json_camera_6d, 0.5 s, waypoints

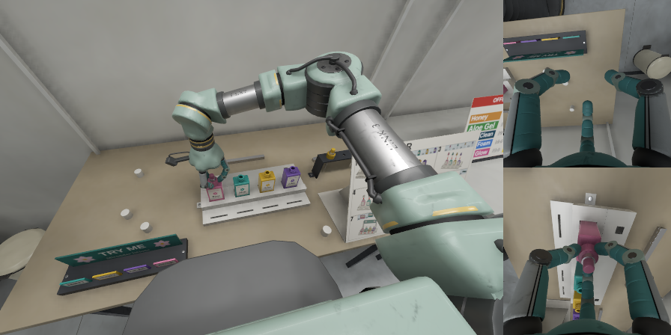R -123 41 564, 0 68 74, 20 -72 66, 23, tips 0 -18 146, 18 10 146, -16 11 146. L -512 102 305, 0 68 74, -80 44 -41, 58, tips 0 37 147, 32 -18 146, -33 -18 147. Base. Head -12 48. Camera 1395, 0 -67 -74
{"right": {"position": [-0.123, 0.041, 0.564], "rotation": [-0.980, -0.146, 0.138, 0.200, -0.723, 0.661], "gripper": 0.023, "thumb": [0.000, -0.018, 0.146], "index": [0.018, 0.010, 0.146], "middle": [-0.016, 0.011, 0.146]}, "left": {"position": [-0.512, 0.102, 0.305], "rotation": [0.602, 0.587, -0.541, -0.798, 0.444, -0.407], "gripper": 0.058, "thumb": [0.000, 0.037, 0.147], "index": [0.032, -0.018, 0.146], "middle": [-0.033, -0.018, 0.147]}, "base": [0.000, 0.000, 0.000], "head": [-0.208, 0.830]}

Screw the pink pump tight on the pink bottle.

{"right": {"position": [-0.123, 0.041, 0.564], "rotation": [-0.276, -0.708, 0.650, 0.961, -0.204, 0.185], "gripper": 0.008, "thumb": [0.000, 0.007, 0.131], "index": [-0.015, -0.008, 0.122], "middle": [0.014, -0.009, 0.123]}, "left": {"position": [-0.512, 0.102, 0.305], "rotation": [0.602, 0.587, -0.541, -0.798, 0.443, -0.408], "gripper": 0.058, "thumb": [0.000, 0.037, 0.146], "index": [0.033, -0.017, 0.147], "middle": [-0.033, -0.018, 0.146]}, "base": [0.000, 0.000, 0.000], "head": [-0.207, 0.830]}
